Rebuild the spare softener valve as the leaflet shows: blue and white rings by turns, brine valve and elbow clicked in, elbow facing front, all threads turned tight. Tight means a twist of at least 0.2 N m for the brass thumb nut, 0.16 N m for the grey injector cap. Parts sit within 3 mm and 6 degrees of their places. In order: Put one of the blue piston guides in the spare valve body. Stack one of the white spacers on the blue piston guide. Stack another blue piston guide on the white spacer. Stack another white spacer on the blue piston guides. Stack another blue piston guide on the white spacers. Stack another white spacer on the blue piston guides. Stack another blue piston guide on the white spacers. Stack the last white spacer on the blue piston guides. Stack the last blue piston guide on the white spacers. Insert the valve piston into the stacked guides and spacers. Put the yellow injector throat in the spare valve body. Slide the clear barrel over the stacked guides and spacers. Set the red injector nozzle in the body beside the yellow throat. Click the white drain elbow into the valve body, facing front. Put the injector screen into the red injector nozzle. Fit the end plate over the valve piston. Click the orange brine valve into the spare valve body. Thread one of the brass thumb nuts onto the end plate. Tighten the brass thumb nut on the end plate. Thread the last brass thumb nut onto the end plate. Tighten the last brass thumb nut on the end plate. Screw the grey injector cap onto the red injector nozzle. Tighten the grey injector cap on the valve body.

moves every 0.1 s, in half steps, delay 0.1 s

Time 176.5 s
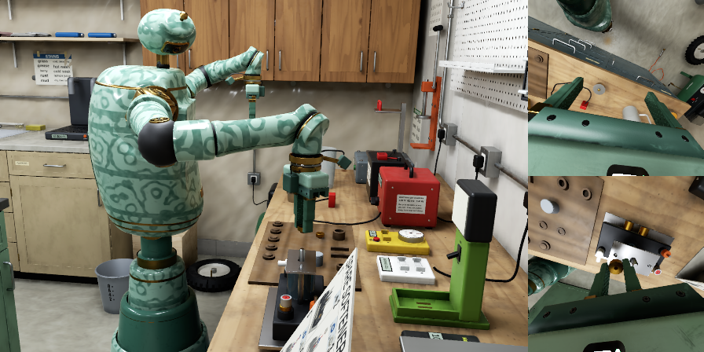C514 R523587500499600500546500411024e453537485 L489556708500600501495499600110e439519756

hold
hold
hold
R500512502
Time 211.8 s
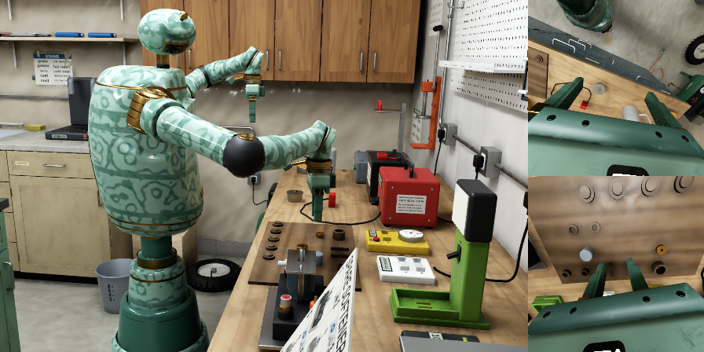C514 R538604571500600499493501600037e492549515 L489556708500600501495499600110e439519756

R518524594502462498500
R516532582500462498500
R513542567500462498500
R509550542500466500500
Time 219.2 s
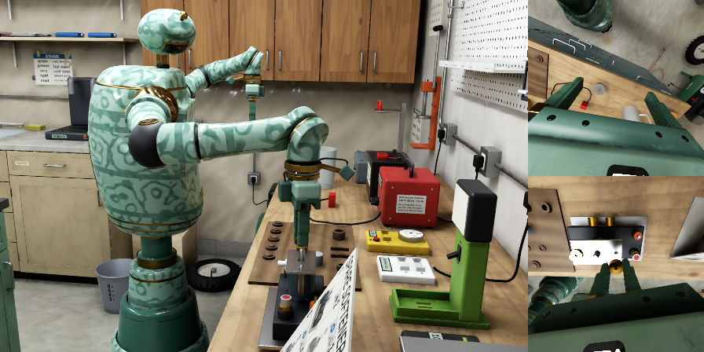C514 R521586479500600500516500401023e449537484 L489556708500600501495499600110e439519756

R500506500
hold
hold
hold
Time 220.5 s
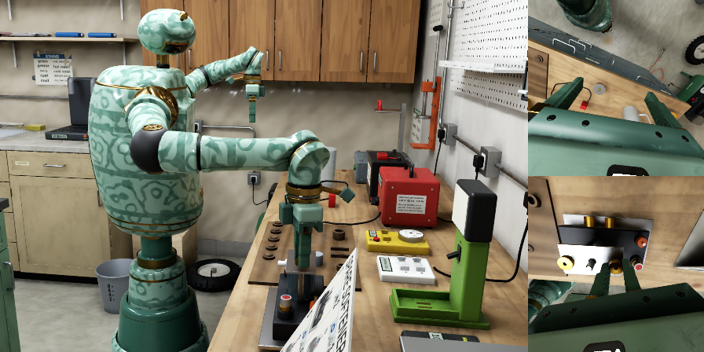C514 R521596478500600500520500402023e449540484 L489556708500600501495499600110e439519756

hold
hold
R498504500500544500500
R498504500500588500500
R498504500500606500500
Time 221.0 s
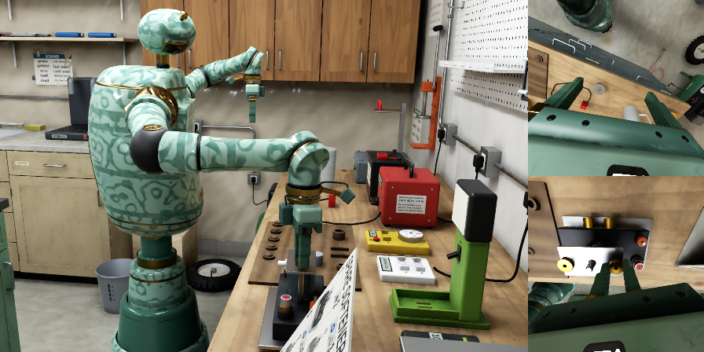C514 R521597478500600500509500400023e449540484 L489556708500600501495499600110e439519756

R500504502500606500500
R500504502500608500500
R500504502502608500500
R500504502502608500500
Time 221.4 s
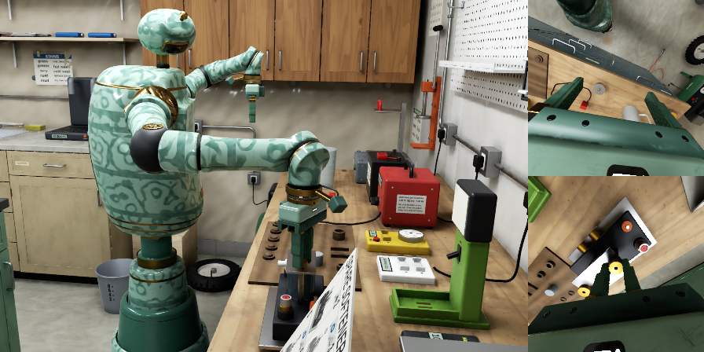C514 R521597478500600499437499423023e449539484 L489556708500600501495499600110e439519756

R500504502500608500500
R500504502500608500500
R500504502502608500500
R500504502502608500500
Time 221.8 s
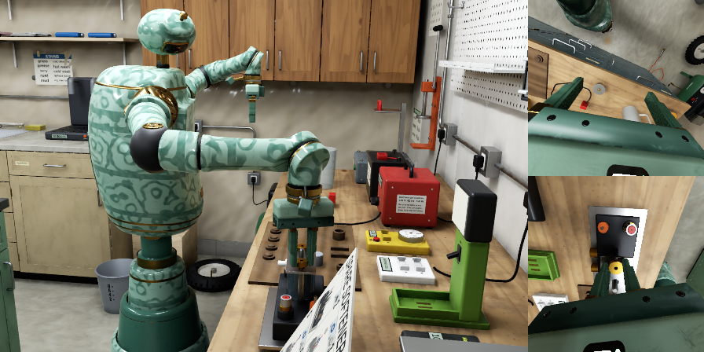C514 R521597478499600499401499490023e449539484 L489556708500600501495499600110e439519756

R500504502500608500500
R500504502500610500500
R500504502500610500500
R500504502500608500500
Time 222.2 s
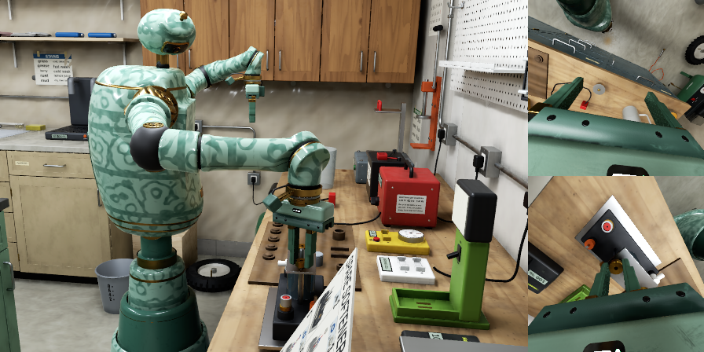C514 R521597478499600499423500563023e449539484 L489556708500600501495499600110e439519756

R500504502500608498500
R500504500500608498500
R500504500500608500500
R502504500502608500500
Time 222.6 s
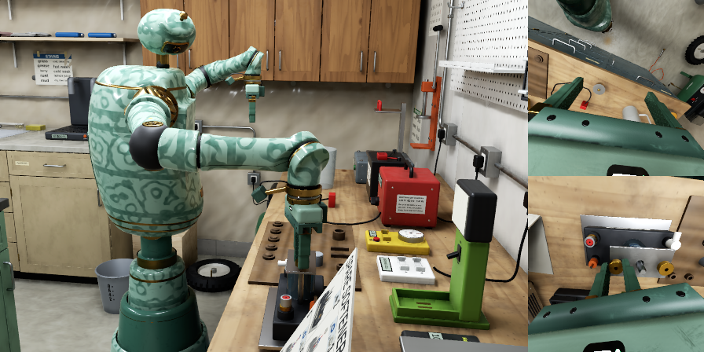C514 R521597478500600499490500600023e449538484 L489556708500600501495499600110e439519756

R502504500502608500500
R500504500500608500500
R500504500500608500500
R500504500500608500500
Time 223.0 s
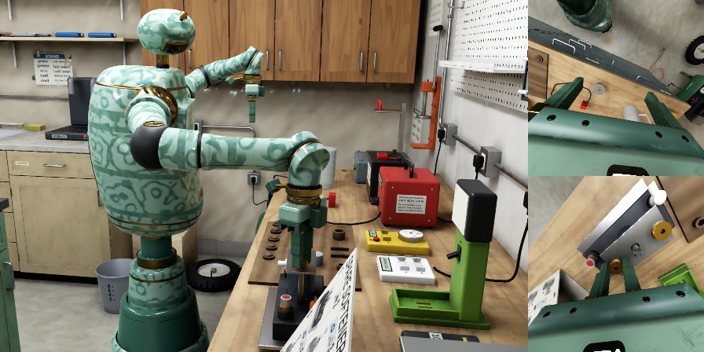C514 R521597478499600500563501577023e449538484 L489556708500600501495499600110e439519756

R500504500500608500500
R500504500500608500500
R500504500500610500500
R500504500500610500500
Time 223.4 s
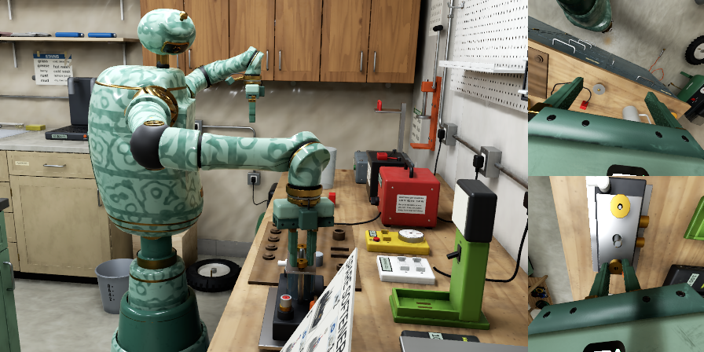C514 R521597479499600500599501510023e449538484 L489556708500600501495499600110e439519756

R500502500500602500500
R500502500500564500500
R500502500500524500500
hold
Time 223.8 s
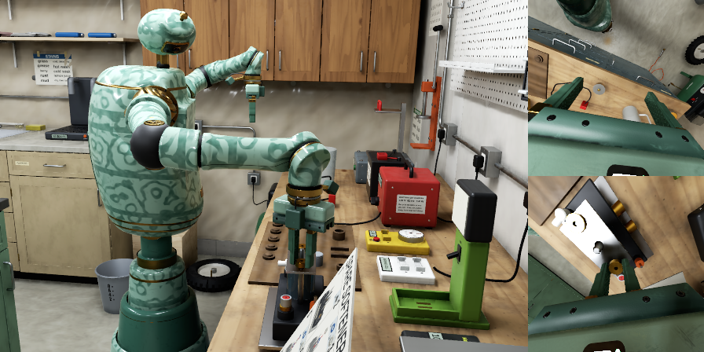C514 R521597479499600500585501447023e449538484 L489556708500600501495499600110e439519756

hold
R500504500500502500510
hold
hold
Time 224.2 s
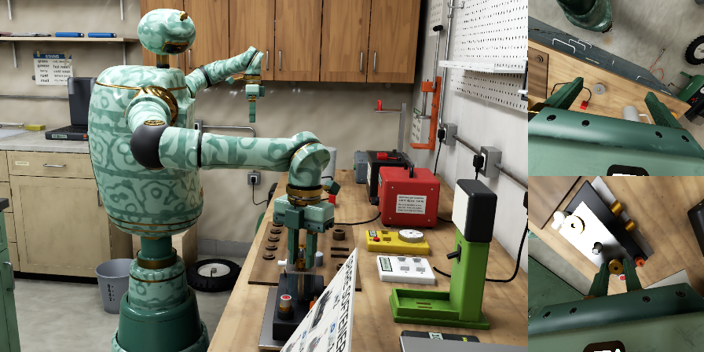C514 R521597479499600500584501445033e450538484 L489556708500600501495499600110e439519756

hold
R498498500500476500500
R498498500500434500500
R500498500500404500500
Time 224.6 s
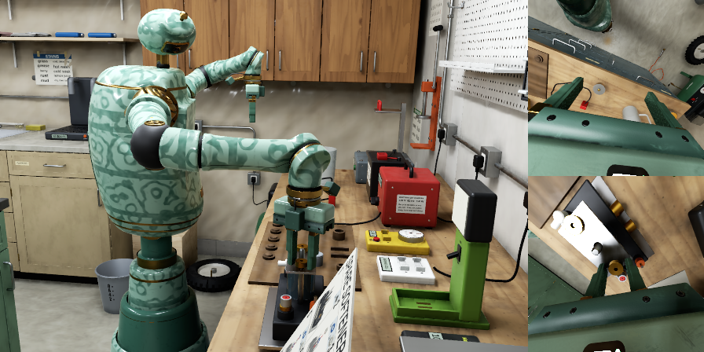C514 R521597478499600500587501450033e450538484 L489556708500600501495499600110e439519756

R500498500500394500500
R500500500500394500500
R500500500500394500500
R500500500500392500500
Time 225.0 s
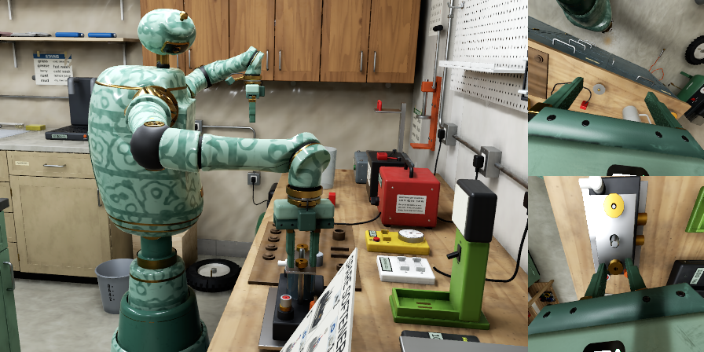C514 R521597478499600500598501521033e449538484 L489556708500600501495499600110e439519756

R498500500500392500500
R498498500500394500500
R498498500500394500500
R500500502500394500500
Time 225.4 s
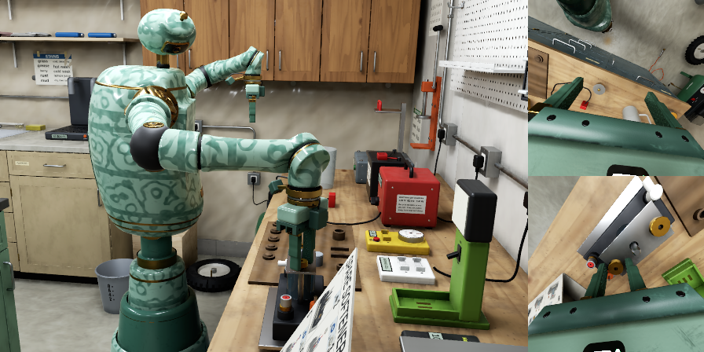C514 R521597478499600500554501584033e449539484 L489556708500600501495499600110e439519756

R500500502500392500500
R500500500500392500500
R498500500500394500500
R500500500500394500500
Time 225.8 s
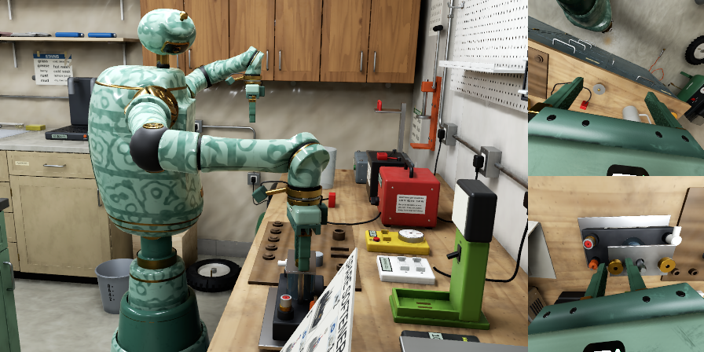C514 R521597479500600500478500598033e449539484 L489556708500600501495499600110e439519756

R500498500500394500500
R500500500500392500500e500496500
R500498500500392500500
R498498500498394500500
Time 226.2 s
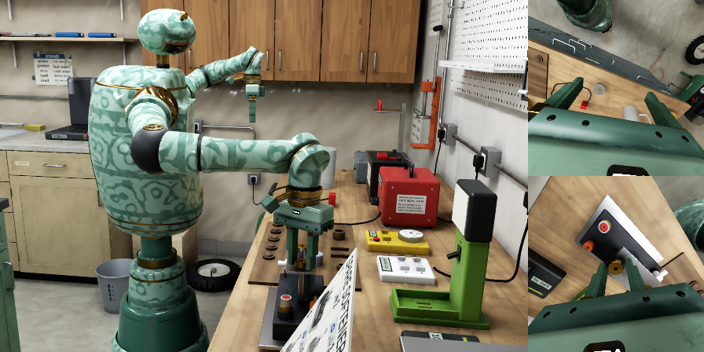C514 R521597479499600500416499554033e449539484 L489556708500600501495499600110e439519756

R498500500500394500500
R500500500500394500500
R500500500500394500500
R500500500500392500500
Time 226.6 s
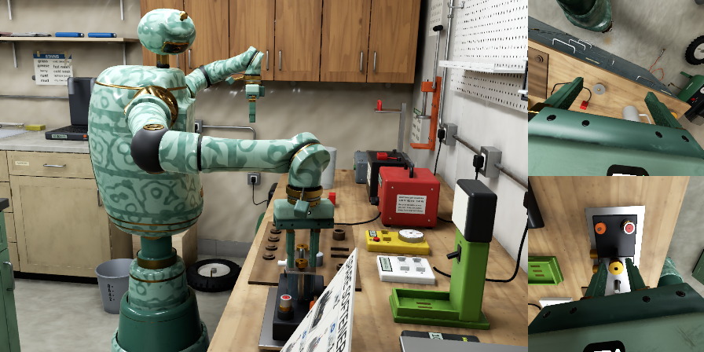C514 R521597478499600500402499479033e449540484 L489556708500600501495499600110e439518756

R500498500500392498500
R498500500500394500500
R498500500500394500500
R500500500500394500500
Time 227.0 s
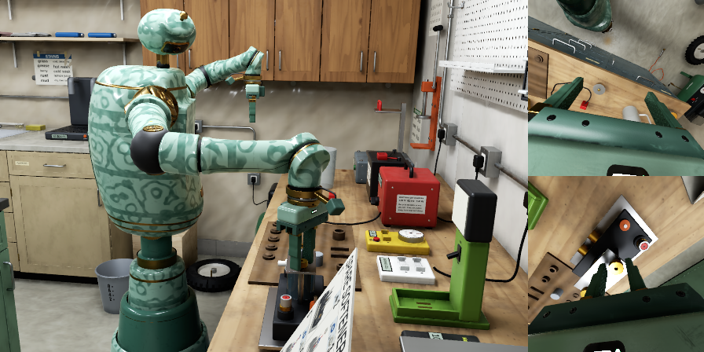C514 R521597478499600500446500416033e449540484 L489556708500600501495499600110e439518756

R500498500500392500500
R500498500500416500500
R500498500500458500500
R498500500
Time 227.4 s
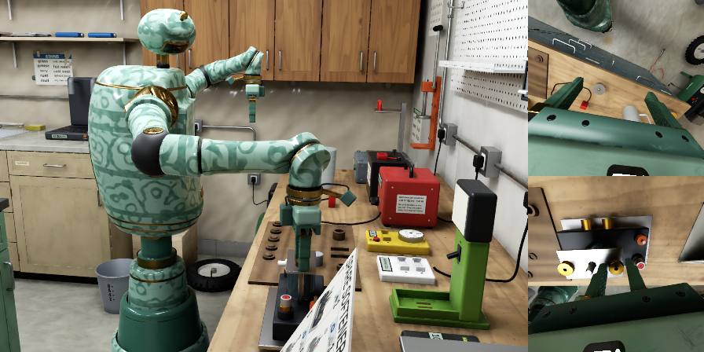C514 R521597479499600500515500401033e450541484 L489556708500600501495499600110e439518756

hold
R498500500500502498484
hold
R500498500500500500500
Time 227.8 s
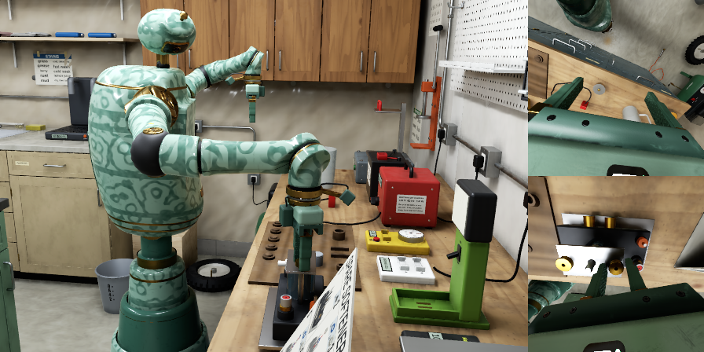C514 R521597478499600500520500402028e449541484 L489556708500600501495499600110e439518756

hold
R500498500500524500500
R500498500500566500500
R500498500500596500490
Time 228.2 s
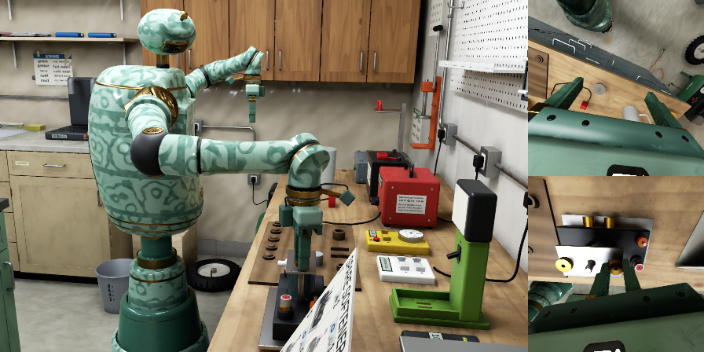C514 R521597478499600500514500401023e449541484 L489556708500600501495499600110e439518756

R500498500500606500500
R500498500500606500500
R500498500500606500500
R500498500500606500500
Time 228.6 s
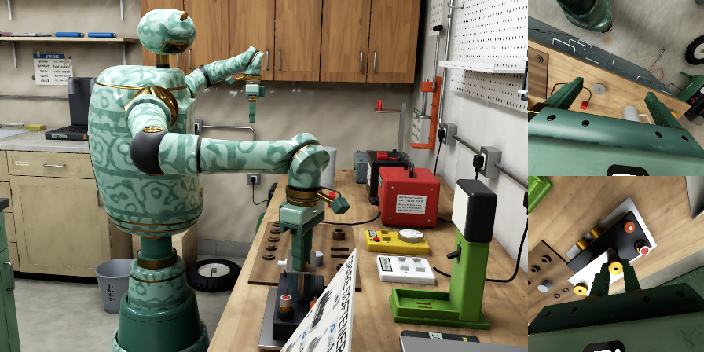C514 R521597478499600500444500417023e449541484 L489556708500600501495499600110e439518756

R500498500500608500500
R500498500500608500500
R500498500500606500500
R500498500500606500500
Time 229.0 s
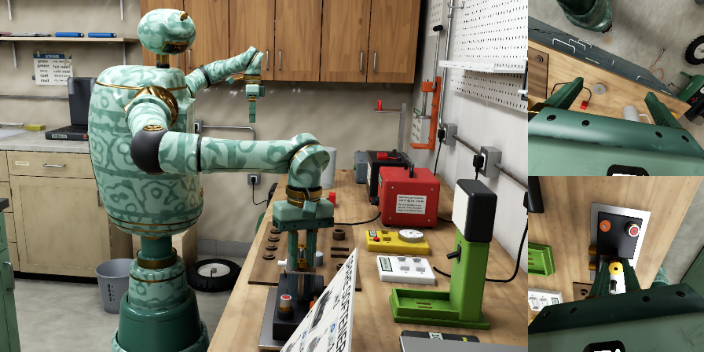C514 R521598478499600500402499481023e449540484 L489556708500600501495499600110e439518756

R500498500500608500500
R500498500500608500500
R500498500500606500500
R500498500500606500500
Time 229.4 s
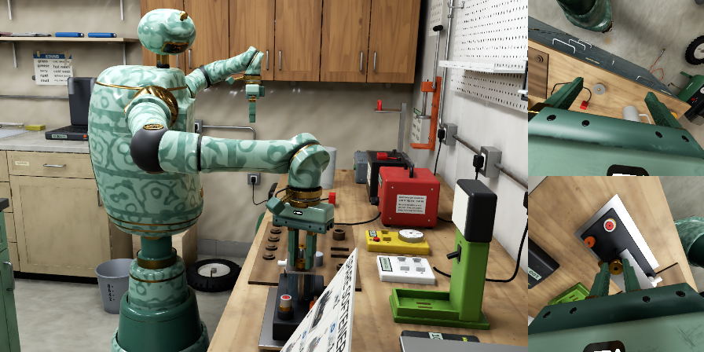C514 R521598478499600500417500556023e449539484 L489556708500600501495499600110e439518756

R500498500500606500500
R500498500500608500500
R500498500500608500500
R500498500500606500500
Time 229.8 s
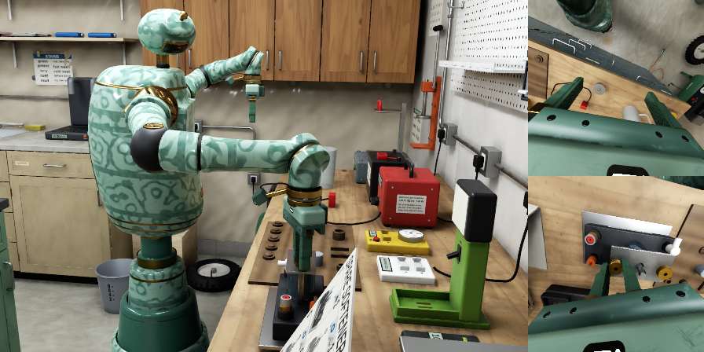C514 R521598478499600500481500598023e449539484 L489556708500600501495499600110e439518756

R500498500500606500500
R500498500500608500500
R500496500500608500500
R500496502500606500500
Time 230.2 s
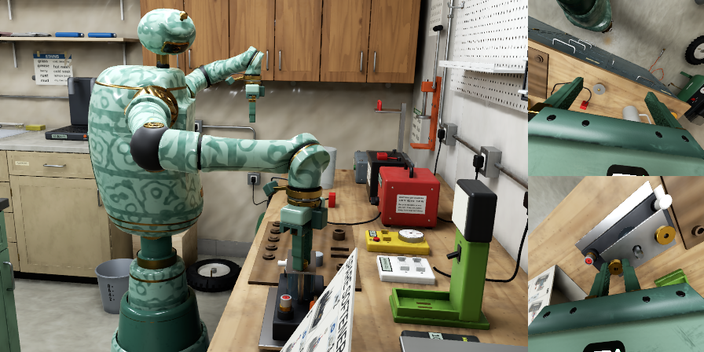C514 R521598478499600500556501583023e449539484 L489556708500600501495499600110e439518756

R500496502500606500500
R500496502500608500500
R500496502500608500500
R500496502500606500500
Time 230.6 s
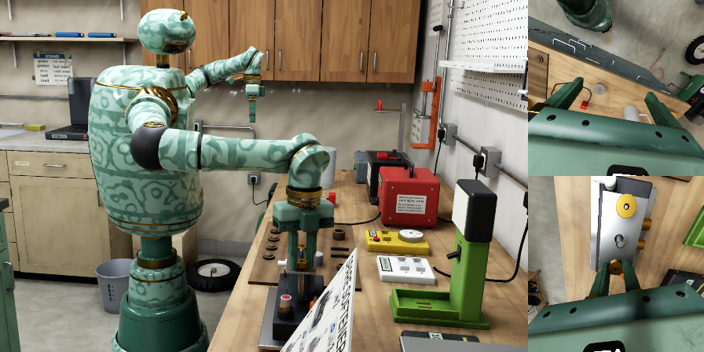C514 R521598478499600500598501519023e449538484 L489556708500600501495499600110e439518756

R500496502500606500500
R500496502500584500500
R500496502500542500500
hold
